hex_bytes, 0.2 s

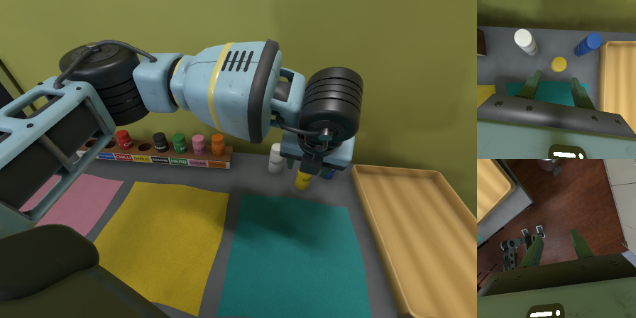R 490 266 -94, 0 100 0, 88 0 -48, 54. L 146 325 323, 15 91 39, 94 0 -35, 57. Base. Head 29 43. Camera 425, 0 68 73, 100 0 0

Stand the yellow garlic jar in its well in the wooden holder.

8008008008008008008258008198148008008007B6800800800800800
